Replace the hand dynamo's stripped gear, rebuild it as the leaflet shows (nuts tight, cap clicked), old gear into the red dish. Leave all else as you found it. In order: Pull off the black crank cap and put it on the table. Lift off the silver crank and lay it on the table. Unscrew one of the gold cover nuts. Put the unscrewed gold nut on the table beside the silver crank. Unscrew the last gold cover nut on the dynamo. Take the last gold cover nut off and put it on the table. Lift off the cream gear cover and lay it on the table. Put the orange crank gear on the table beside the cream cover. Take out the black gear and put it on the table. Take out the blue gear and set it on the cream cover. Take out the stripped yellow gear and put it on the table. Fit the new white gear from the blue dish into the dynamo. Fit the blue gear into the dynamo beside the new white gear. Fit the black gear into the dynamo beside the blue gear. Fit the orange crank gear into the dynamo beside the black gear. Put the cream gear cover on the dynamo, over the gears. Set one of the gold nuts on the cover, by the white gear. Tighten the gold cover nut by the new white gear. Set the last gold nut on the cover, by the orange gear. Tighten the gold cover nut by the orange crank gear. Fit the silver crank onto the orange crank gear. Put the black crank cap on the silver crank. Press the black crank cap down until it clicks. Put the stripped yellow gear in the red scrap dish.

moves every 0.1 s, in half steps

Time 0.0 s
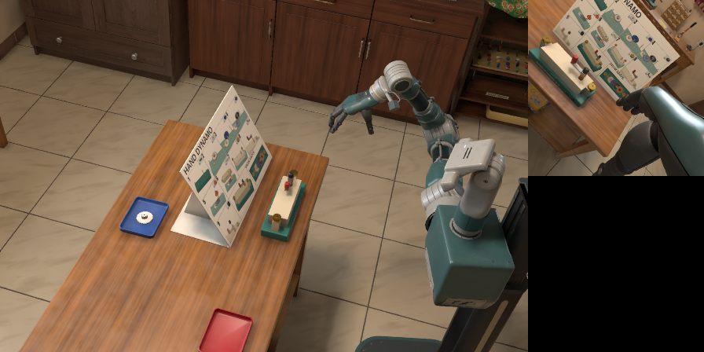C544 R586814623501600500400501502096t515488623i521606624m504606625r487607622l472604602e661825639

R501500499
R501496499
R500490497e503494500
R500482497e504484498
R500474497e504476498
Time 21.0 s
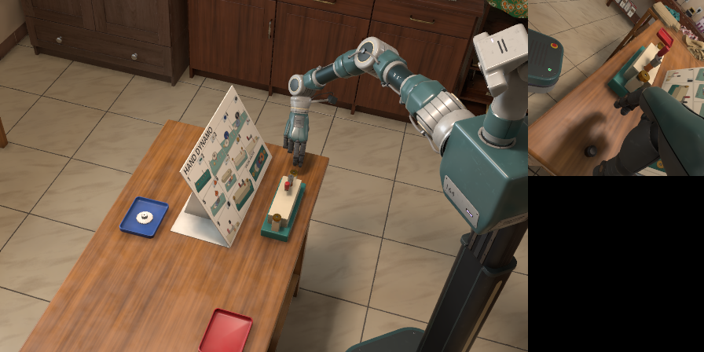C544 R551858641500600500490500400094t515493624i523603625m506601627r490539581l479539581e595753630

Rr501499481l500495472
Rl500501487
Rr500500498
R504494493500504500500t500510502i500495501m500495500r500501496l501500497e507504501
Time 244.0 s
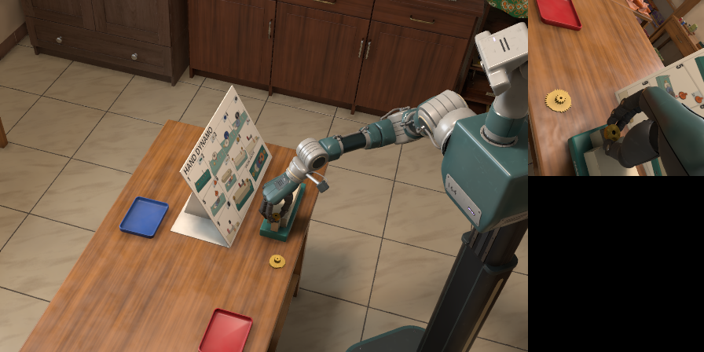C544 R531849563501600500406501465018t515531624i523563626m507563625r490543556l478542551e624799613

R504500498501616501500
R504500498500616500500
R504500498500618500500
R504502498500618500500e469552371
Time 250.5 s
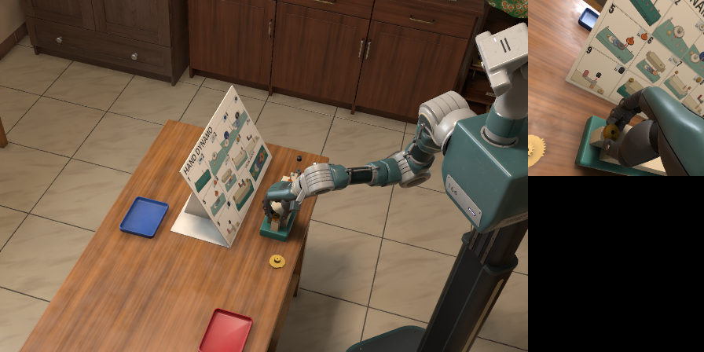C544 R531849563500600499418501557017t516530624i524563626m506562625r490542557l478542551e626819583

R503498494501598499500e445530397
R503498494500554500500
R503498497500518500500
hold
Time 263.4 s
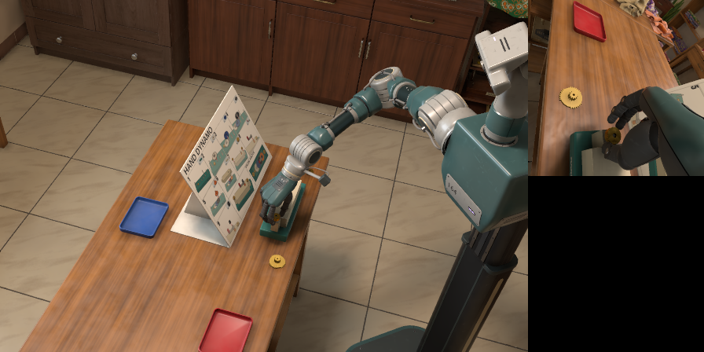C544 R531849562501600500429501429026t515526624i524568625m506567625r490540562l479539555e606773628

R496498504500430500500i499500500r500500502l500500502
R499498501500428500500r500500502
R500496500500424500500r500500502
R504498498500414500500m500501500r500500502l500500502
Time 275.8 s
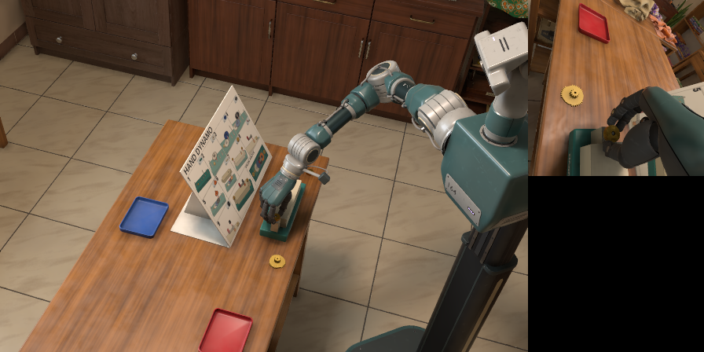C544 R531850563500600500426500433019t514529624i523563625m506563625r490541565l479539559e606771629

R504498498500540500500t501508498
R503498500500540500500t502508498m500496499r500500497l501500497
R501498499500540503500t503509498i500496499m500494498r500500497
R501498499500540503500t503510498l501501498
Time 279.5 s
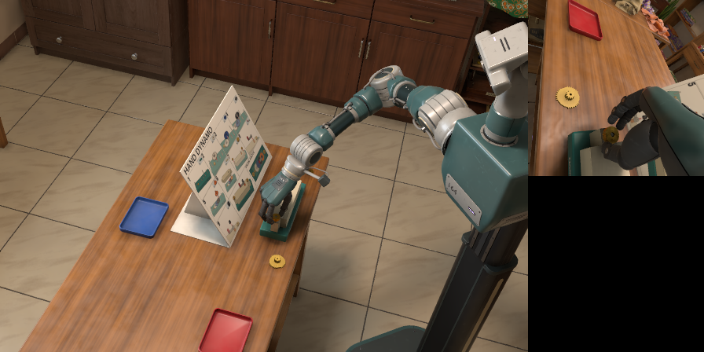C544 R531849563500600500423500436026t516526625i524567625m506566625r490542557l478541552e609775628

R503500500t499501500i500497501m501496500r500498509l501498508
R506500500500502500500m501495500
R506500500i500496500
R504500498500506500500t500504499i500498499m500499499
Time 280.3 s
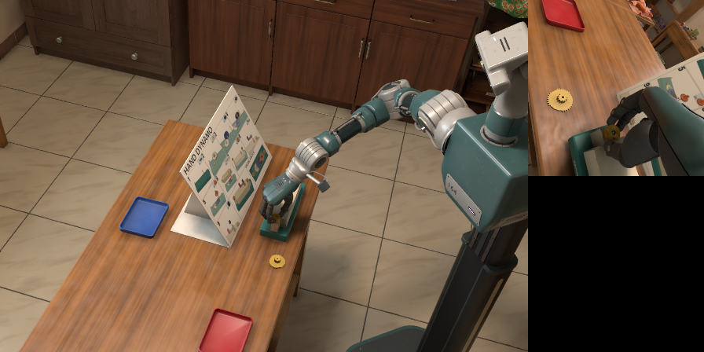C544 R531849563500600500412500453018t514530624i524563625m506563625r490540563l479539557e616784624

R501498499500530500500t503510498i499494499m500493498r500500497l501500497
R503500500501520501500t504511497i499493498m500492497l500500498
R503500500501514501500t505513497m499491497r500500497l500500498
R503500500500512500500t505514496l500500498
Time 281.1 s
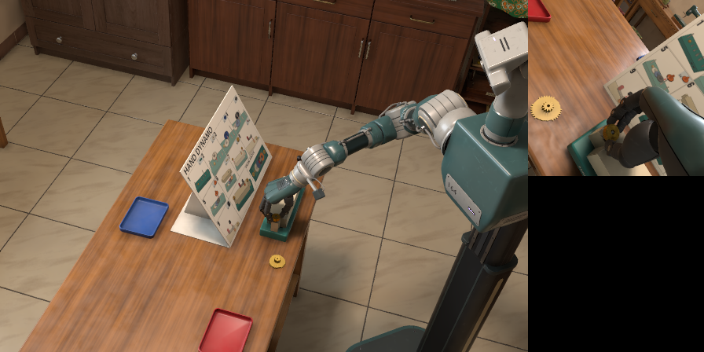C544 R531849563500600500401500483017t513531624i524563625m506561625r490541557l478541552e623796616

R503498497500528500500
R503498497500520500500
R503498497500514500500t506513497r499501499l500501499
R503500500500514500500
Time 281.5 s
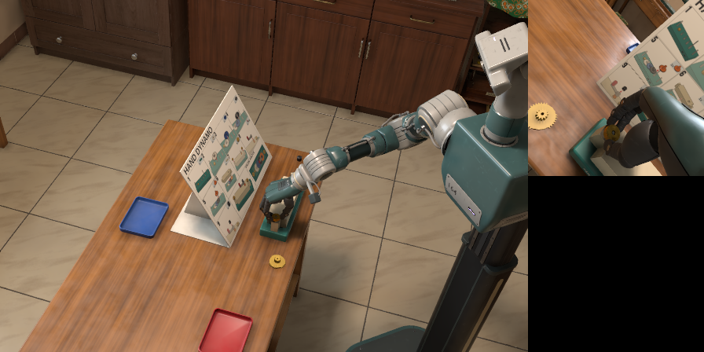C544 R531849563500600499400500497017t515531624i524563625m506562625r490542556l478542551e625802610

R503500500501512501500
R501498499500500500500
hold
hold
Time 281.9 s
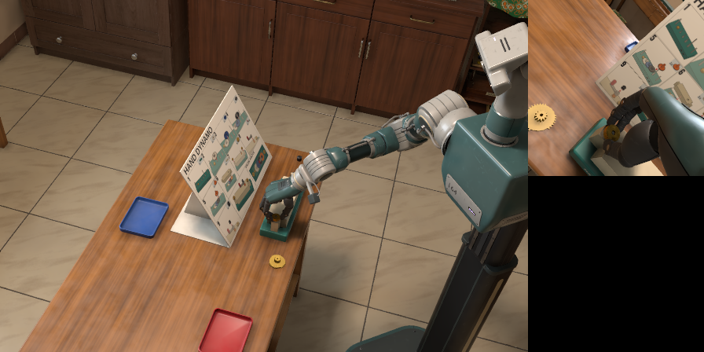C544 R531849563500600499400500498017t515530624i523563625m506562625r490542556l478542551e625802609

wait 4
Rt503512496i499493498r500501500
Rt501506498i499496499m500497499
R503498500500502500500t500499500i500501500m500501500r500499500
Rr500499500
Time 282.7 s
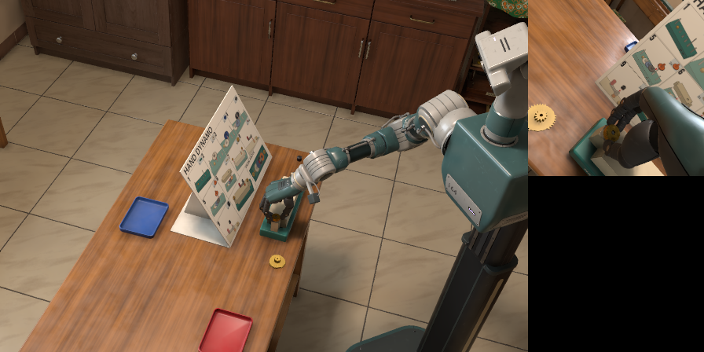C544 R531849563500600499400500499020t515529624i524564625m506563625r490542556l478542551e625803609

R503498500500498500500t500498500i500502500m500502500
R501500499500498500500t500498500i500502500m500502500
R501496499t500497500i500503500m500503500
R503476497t500496500i500504500m500504500r500499504l500499501
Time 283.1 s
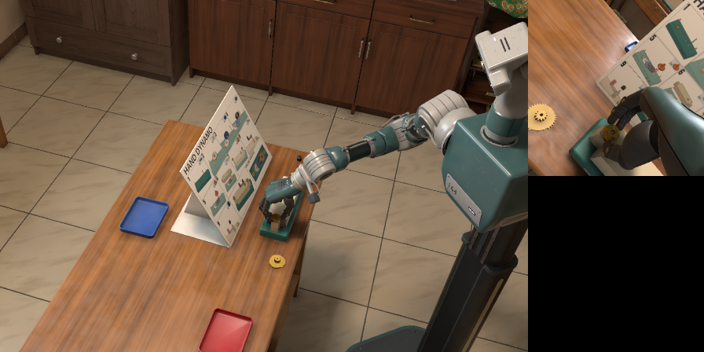C544 R531849563501600499400501498025t515527624i524567625m506566625r490542556l478542551e625802610

R506456505501496501500i500503500l501498505
R518458536501476501500r500499507l500498504
R534470569500452500500m500501500l501498506
R543476589499438499500r500500504
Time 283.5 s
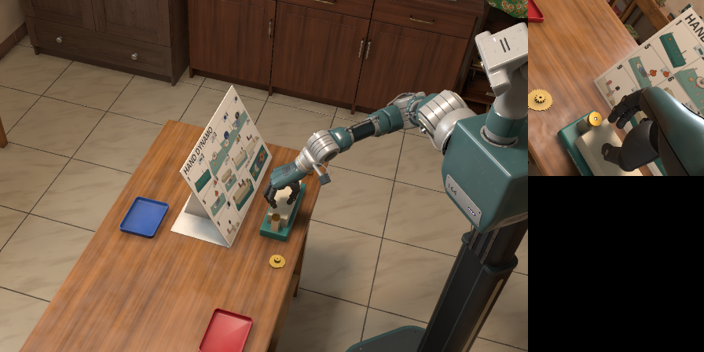C544 R535842570500600500402500481030t515524624i524569625m506569625r490540563l478540556e628790620

R543478589499436499500r500500502l501499504e524350583
R536480579500442500500r500500502e516374556
R531482572500448500500e521424527
R531484572501450499500e534484502
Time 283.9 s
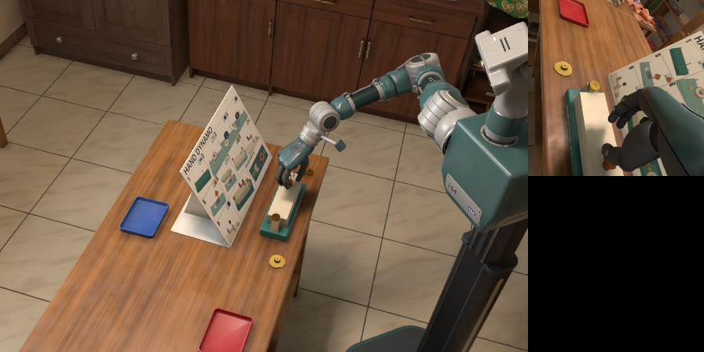C544 R542837588500600500418500442030t515524624i524569625m506569625r490540566l479539559e633765633

R536486579501446499500e540534483
R540494581500442500500e529558475
R539512582500440500500e509568470
R537532581500440500500e486560474
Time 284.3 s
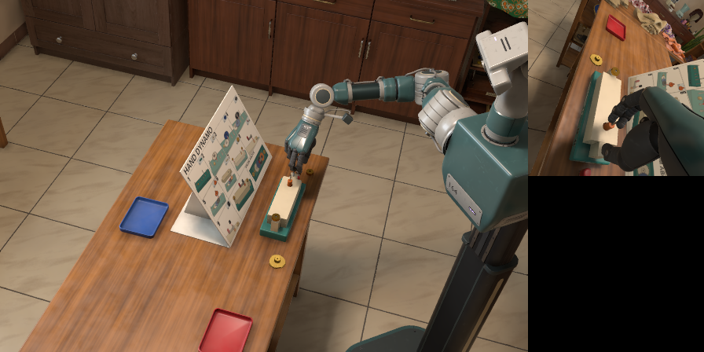C544 R550836606499600500447499415030t515524624i524569625m506569625r490540566l479539559e639775628

R536550576501442499500e468534487
R535560574503446497500
R534562572503448497500
R532558568501450499500
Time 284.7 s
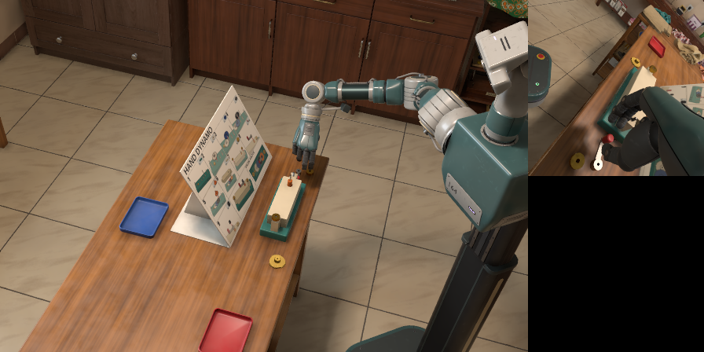C544 R558850624500600499488499401030t515524624i524569625m506569625r490540566l479539559e632779627

R526546557501458499500
R520532540503470500500
R511516518
hold
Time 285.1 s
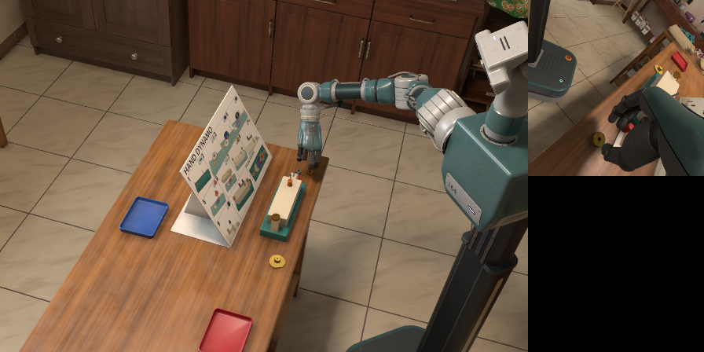C544 R561856631500600500506500400030t515524624i524569625m506569625r490540566l479539559e626778628

hold
R501498499500500500500
hold
R500504497
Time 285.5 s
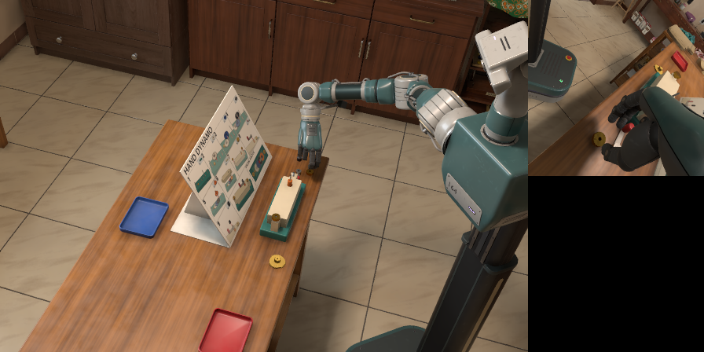C544 R561856631500600499506500400030t515524624i524569625m506569625r490540566l479539559e625778628

R500520497
R499536499500498500500
R499544499
R497542497
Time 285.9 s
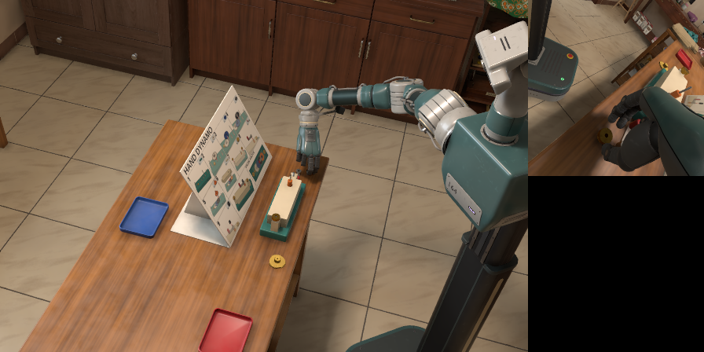C544 R561863631500600499507499400030t515524624i524569625m506569625r490540566l479539559e622781626

R500532497
R501520499
R501510499
hold
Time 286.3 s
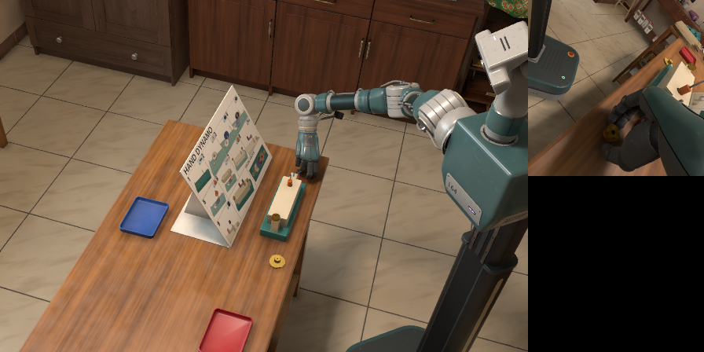C544 R561868631500600499507499400030t515524624i524569625m506569625r490540566l479539559e620784624

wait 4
R501496499
hold
hold
hold
Rt500504500i500496500m500497500
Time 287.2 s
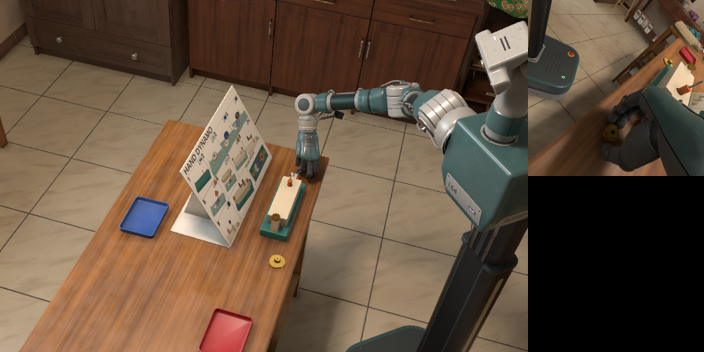C544 R561867631500600499507499400030t515524624i524569625m506569625r490540566l479539559e620784624

Rt500505500i500495500m500496500
Ri500495500m500496500
Rt500504500i500495500m500496500
Rt500504500i500496500m500496500
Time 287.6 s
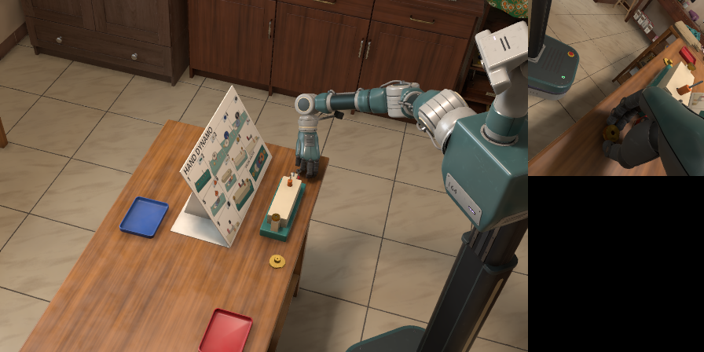C544 R561867631500600499507499400021t515529624i524564626m506565625r490540566l479539559e620784624

Rt500501500i500499500m501500500
Rt501505498i499498499m500499499r500500499l500501499
Rt501510497i499496498m500497498r500500497l501500497
Ri499495498
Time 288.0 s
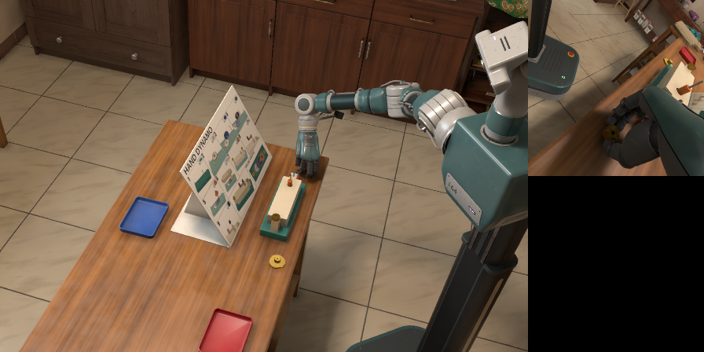C544 R561867631500600499507499400019t515530624i524564625m506564625r490540565l479539558e620784624

Ri499494499m500496499r500500497l501500497
R501490496i499494499r500500497l501500497
R501470496
R495450490501510499500r500500497l500500498
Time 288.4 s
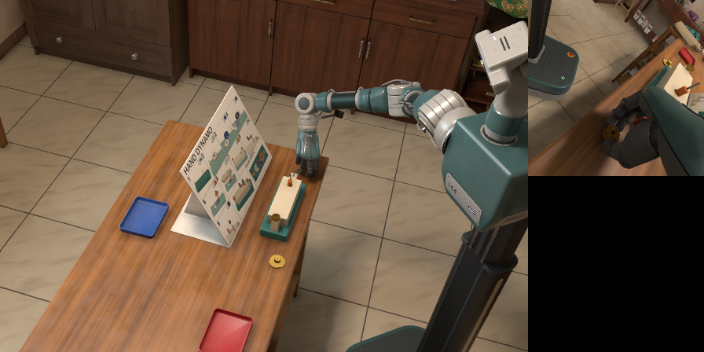C544 R561865631500600499507499400018t515530624i524563626m506563625r490540561l480539555e621783625

R483434474500534500500e539478514
R473426456500558500500t501509498r500501497l500501498
R467422448500572500500t501510497i499494498m500496498
R462424443499578501500
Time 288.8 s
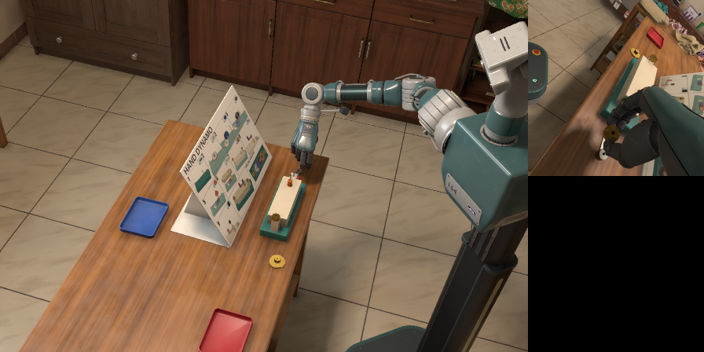C544 R555850624501600500471501404018t515530624i524563626m506563625r490541558l479540552e633779627

R458436439499586501500r500501499l500501499
R457452438499586501500m500496499e546530474
R463474449499572501500r500501499e530534473
R474490463499552501500e515526481
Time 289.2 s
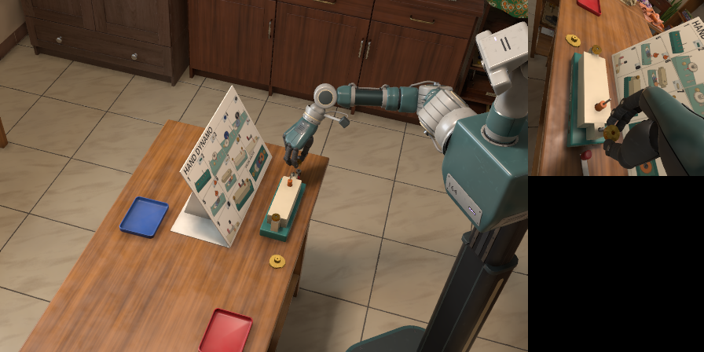C544 R547840613500600500424500435018t515530624i524563625m506563625r490541557l479541552e643784623

R486498479499526501500r499501499l500501499
hold
hold
R501500499500500500500
hold
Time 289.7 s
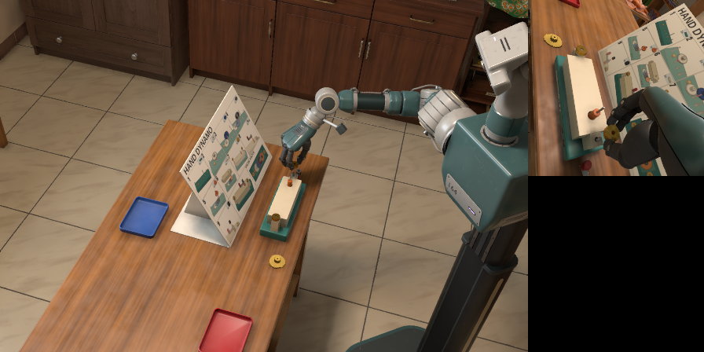C544 R545840610500600500417500445018t515530624i524563625m506563625r490542556l478542551e644785622

R501502499
R501506499
R501510499
R501510499501500499500
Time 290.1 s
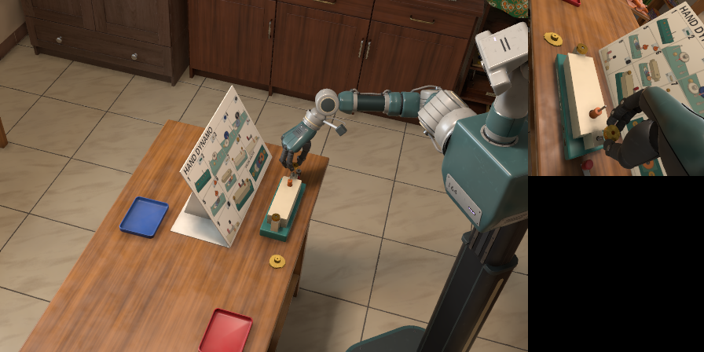C544 R545841610500600500417500445018t515530624i524563625m506563625r490542556l478542551e644785621

R501510499
R501512499
R501512499
R501510499
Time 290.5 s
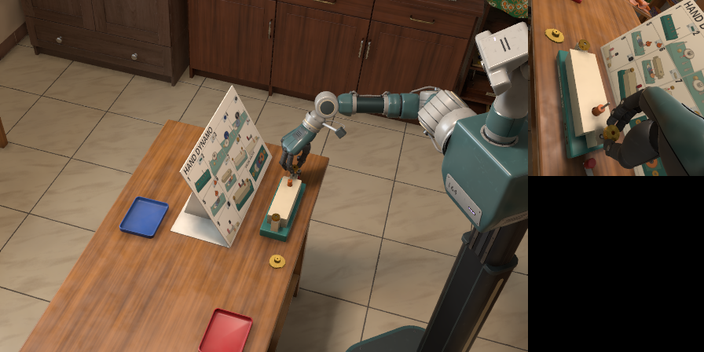C544 R545844611500600500417500445018t515530624i524563625m506563625r490542556l478542551e644786621

R500510497
R500510497
R501508499
R501508499
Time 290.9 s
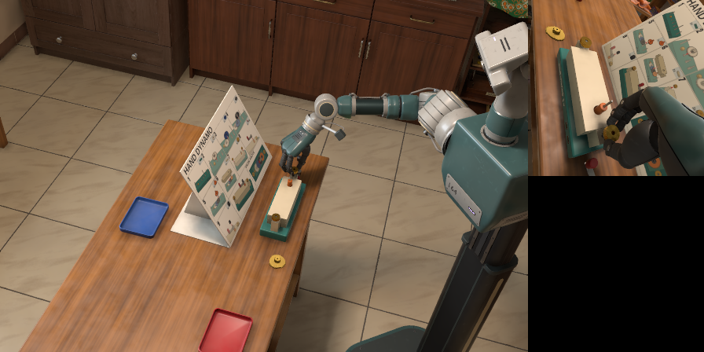C544 R545846611500600500417500445018t515530624i524563625m506563625r490542556l478542551e644787620

R501508499
R501510499
R500508497
R500508497
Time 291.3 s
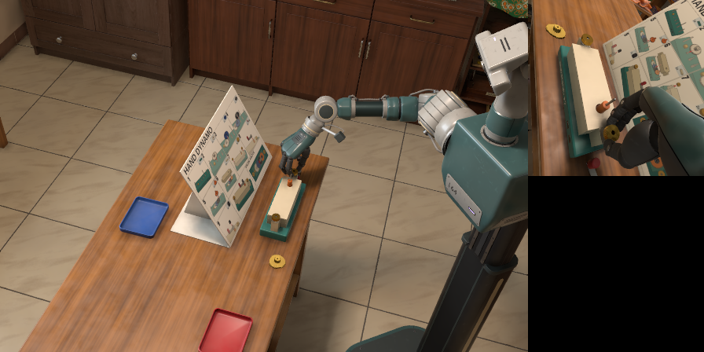C544 R545848611500600500417500445018t515531624i524563625m506563625r490542556l478542551e643788620

R501506499
R501504499
hold
R501498499
hold
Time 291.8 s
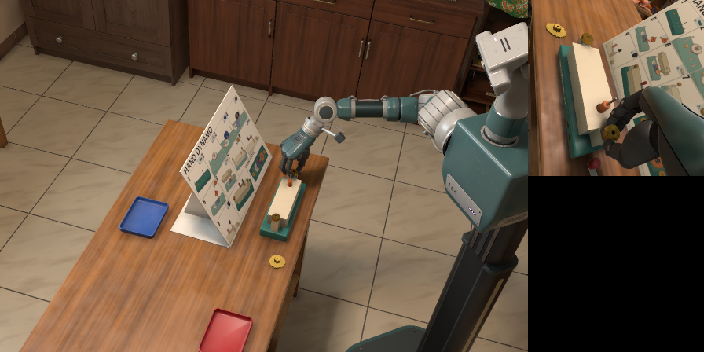C544 R545848611500600500417500445018t515531624i524563625m506563625r490542556l478542551e643788620

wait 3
Rt502509498r500501500
hold
R500500497500502500500
R500500497500514500500
R501500499500550500500
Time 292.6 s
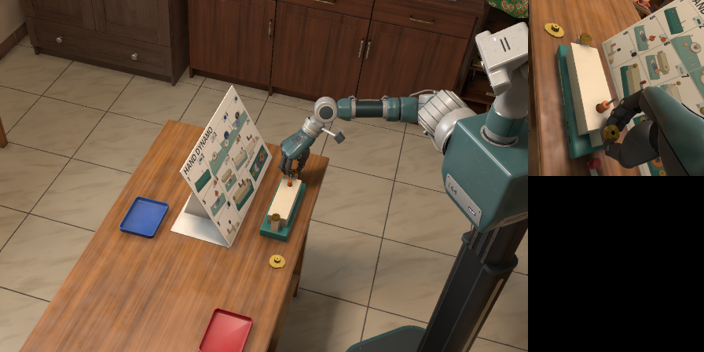C544 R545848611500600500415500448018t515530624i524563625m506563625r490543556l478542551e644788619

R503500497500584500500e541546450
R501500496500602500500
R501502496501608501500e517598390
R501502496501608501500
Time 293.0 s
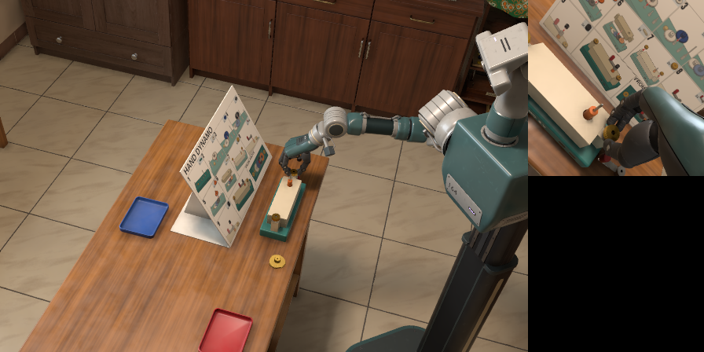C544 R545849610501600500401501512018t515531624i524563625m506563625r490543556l478542551e651802604

R501500496500610500500
R501502496500610500500e445576392
R501502496500608500500e434548433
R500502497500608500500e422534452
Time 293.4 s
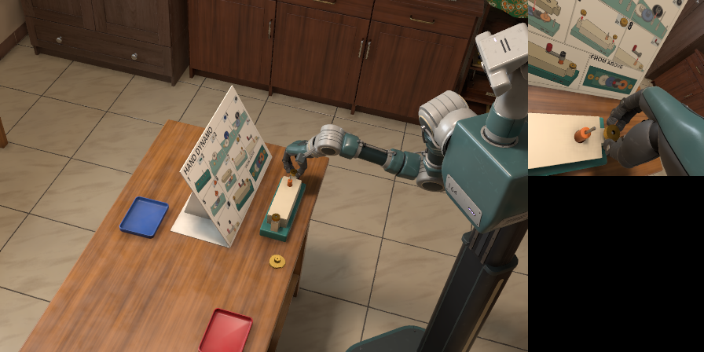C544 R545849610500600499438500578018t515531624i524563625m506563625r490543556l478542551e642818583

R500502497500600500500e418522471
R500500497501562499500
hold
hold
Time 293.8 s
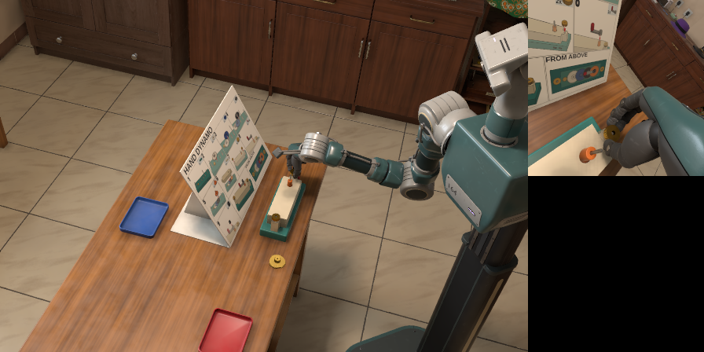C544 R545849610500600500480500598018t515530624i524563625m506563625r490543556l478542551e631821578

Rm499495498
Rt501504499i500497499m500498499
R501500499500492500500t500499500i500501500m501500500
R501500499500456500500m501501500e543478545
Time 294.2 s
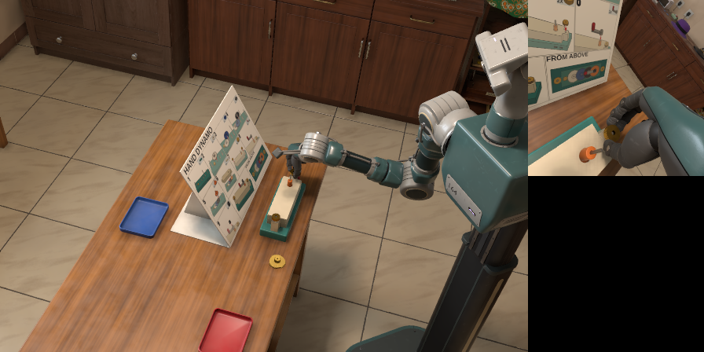C544 R545849610500600500478500598019t515530624i524563625m506564625r490543556l478542551e631820579

R501500499501416499500t500498500i500502500m500502500
R504500498501396499500t500498500i500502500m500502500
R504498498500392500500
R501498499500390500500m500501500
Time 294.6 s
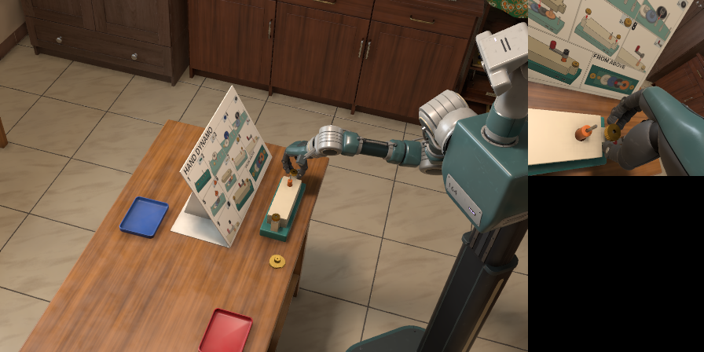C544 R546849610501600501422500563024t515527624i524566625m507566625r490543556l478542551e647809597

R500498500500392500500
R500496500499400501500
R499496499499406501500
R499498499500412500500
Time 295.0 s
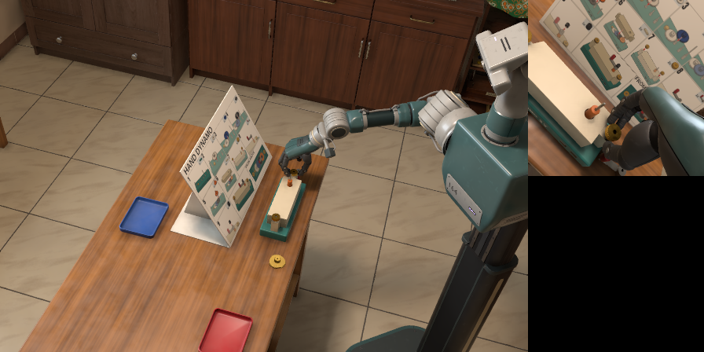C544 R546849610501600501400501494024t515527624i524566625m507567625r490543556l478542551e649783621

R497498500500420500500e438394570
R496498502500426500500e452460529
R497496500500448500500
R498496496499476501500i500501500r500499501l500499501e490516496
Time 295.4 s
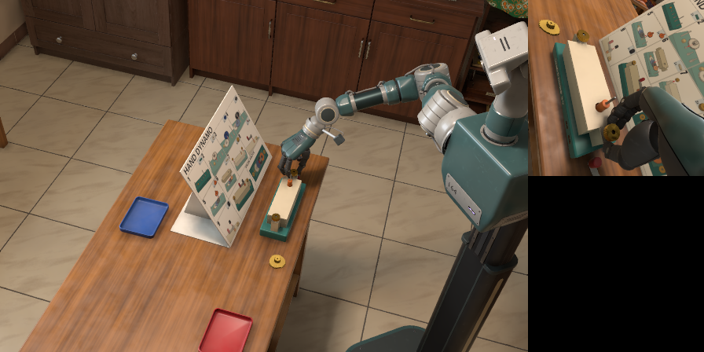C544 R545849611500600501414501449024t515527624i524566625m507567625r490543556l478542551e640771630

Rr500500503
R501500496500500500500r500500504l501498505
Rt500499500m500501500r500499503l501499504
Rt500500501i500498500m500499500r500498507l501499507
